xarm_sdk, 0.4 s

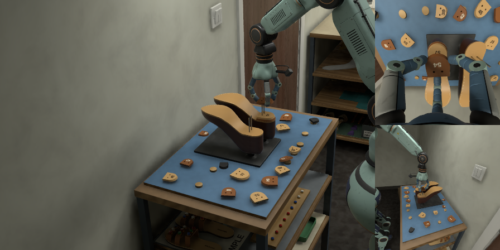R 456 -176 201, -3 1 -100, 50 87 -1, 49, tips 0 -32 146, 28 16 146, -29 16 146. Base. Camera -193 1382 1001, 48 -75 -47, -86 -50 -7
arm.set_servo_cartesian([455.7, -176.0, 201.2, -179.5, -1.9, 150.0])
arm.set_gripper_position(290)
arm.move_thumb(0.0, -31.8, 146.2)
arm.move_index(28.0, 15.9, 145.8)
arm.move_middle(-28.5, 16.2, 145.9)
base.move(0.0, 0.0, 0.0)

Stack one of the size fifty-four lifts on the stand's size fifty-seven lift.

arm.set_servo_cartesian([454.3, -175.7, 198.8, -178.7, -1.6, 146.5])
arm.set_gripper_position(201)
arm.move_thumb(0.0, -21.6, 143.0)
arm.move_index(15.5, 9.5, 141.9)
arm.move_middle(-15.9, 8.8, 142.0)
base.move(-0.1, 0.1, 0.0)
